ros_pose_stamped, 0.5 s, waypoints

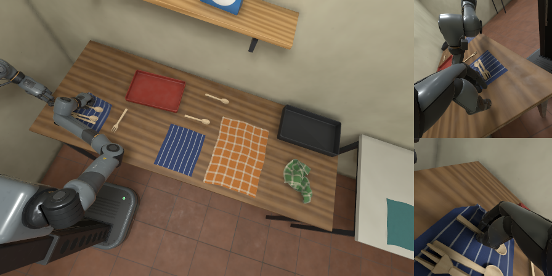R 586 98 17, 0 0 -100, 100 -1 0, 7, tips 17 35 123, 25 59 124, 6 57 124, -13 40 65. L 530 275 86, 0 -1 -100, 9 100 -1, 26, tips 17 -26 123, 25 -68 124, 6 -68 124, -13 -40 66. Base. Camera 168 -585 1146, 35 -2 -94, 24 -96 11
right_pose: {position: {x: 0.5864, y: 0.0984, z: 0.0172}, orientation: {x: -0.711, y: -0.703, z: -0.001, w: 0.001}}
right_gripper: {position: 0.0068}
right_thumb: {thumb_x: 0.0169, thumb_y: 0.0347, thumb_z: 0.1231}
right_index: {index_x: 0.0246, index_y: 0.0586, index_z: 0.1243}
right_middle: {middle_x: 0.0056, middle_y: 0.0575, middle_z: 0.1243}
right_ring: {ring_x: -0.0132, ring_y: 0.0404, ring_z: 0.0646}
left_pose: {position: {x: 0.5300, y: 0.2746, z: 0.0865}, orientation: {x: -0.045, y: -0.999, z: 0.006, w: 0.001}}
left_gripper: {position: 0.0257}
left_thumb: {thumb_x: 0.0172, thumb_y: -0.0258, thumb_z: 0.1231}
left_index: {index_x: 0.0254, index_y: -0.0679, index_z: 0.1242}
left_middle: {middle_x: 0.0056, middle_y: -0.0680, middle_z: 0.1242}
left_ring: {ring_x: -0.0131, ring_y: -0.0401, ring_z: 0.0665}
base: {forward: 0.0000, left: 0.0000, turn_left: 0.000}

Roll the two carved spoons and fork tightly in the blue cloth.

right_pose: {position: {x: 0.5864, y: 0.0983, z: 0.0172}, orientation: {x: -0.711, y: -0.703, z: -0.001, w: 0.001}}
right_gripper: {position: 0.0000}
right_thumb: {thumb_x: 0.0170, thumb_y: 0.0409, thumb_z: 0.1220}
right_index: {index_x: 0.0245, index_y: 0.0559, index_z: 0.1231}
right_middle: {middle_x: 0.0056, middle_y: 0.0547, middle_z: 0.1231}
right_ring: {ring_x: -0.0132, ring_y: 0.0404, ring_z: 0.0602}
left_pose: {position: {x: 0.5300, y: 0.2745, z: 0.0865}, orientation: {x: -0.045, y: -0.999, z: 0.006, w: 0.001}}
left_gripper: {position: 0.0260}
left_thumb: {thumb_x: 0.0172, thumb_y: -0.0259, thumb_z: 0.1231}
left_index: {index_x: 0.0258, index_y: -0.0682, index_z: 0.1242}
left_middle: {middle_x: 0.0056, middle_y: -0.0689, middle_z: 0.1248}
left_ring: {ring_x: -0.0131, ring_y: -0.0401, ring_z: 0.0666}
